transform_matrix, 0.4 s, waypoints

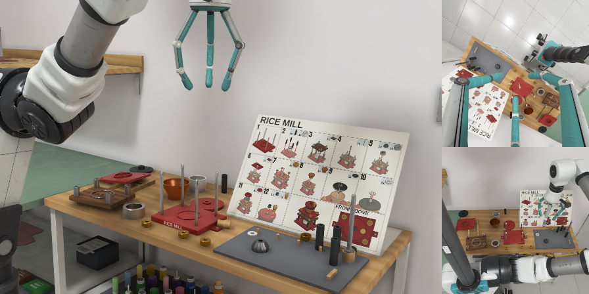R 273 -385 384, 0 1 -100, 0 100 1, 67, tips 0 -40 200, 34 20 200, -34 20 200. Base. Camera -531 -906 471, 83 50 -22, 52 -85 2
matrix: -1.000 0.002 0.001 0.273 0.002 1.000 0.014 -0.385 -0.001 0.014 -1.000 0.384; gripper: 0.067; thumb: 0.000 -0.040 0.200; index: 0.034 0.020 0.200; middle: -0.034 0.020 0.200
base: 0.000 0.000 0.000

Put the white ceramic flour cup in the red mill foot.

matrix: -0.997 0.015 0.072 0.290 0.029 0.978 0.206 -0.419 -0.068 0.208 -0.976 0.343; index: 0.035 0.020 0.200; middle: -0.035 0.020 0.200
